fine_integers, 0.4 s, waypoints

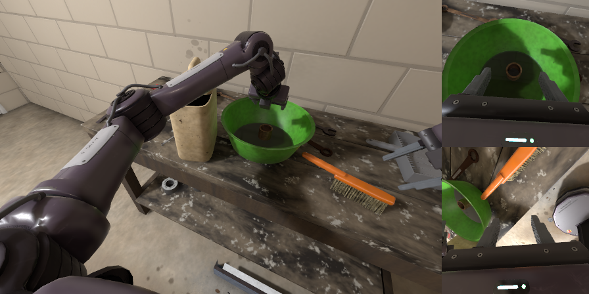R 530 -191 1091, 24 37 -90, -72 -56 -42, 55. L 733 141 1063, 68 4 -74, 5 -100 0, 85. Head 26 43. Camera 131 35 1406, 66 32 -68, 44 -90 0
52977,-19147,109148,-24359,11421,-826,5505,73328,14125,106252,-29057,-737,-11323,8458,4517,7494

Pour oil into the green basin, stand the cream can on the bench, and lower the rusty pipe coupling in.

52950,-19071,109097,-24274,11320,-822,5505,70734,13971,111852,-29200,-731,-11341,8458,4516,7498
